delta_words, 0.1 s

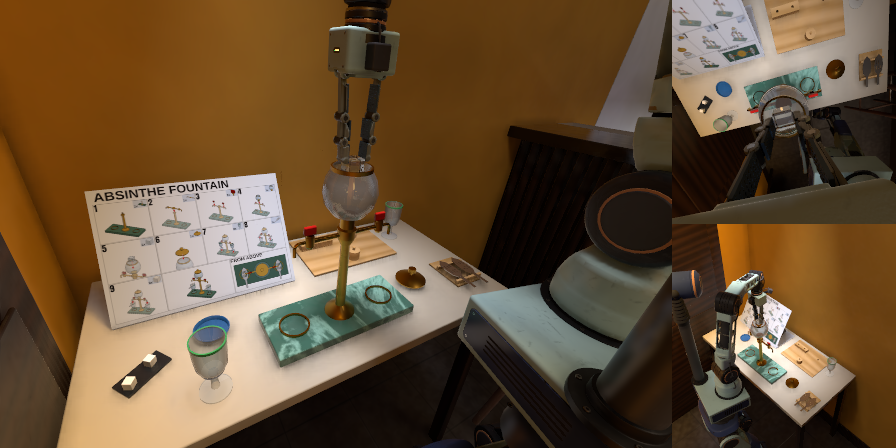R 42 129 548, 0 100 0, 87 -1 50, 33. Base. Camera 535, 3 46 89, 100 -6 0

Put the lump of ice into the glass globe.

R down 23 tipaway 0 close 11
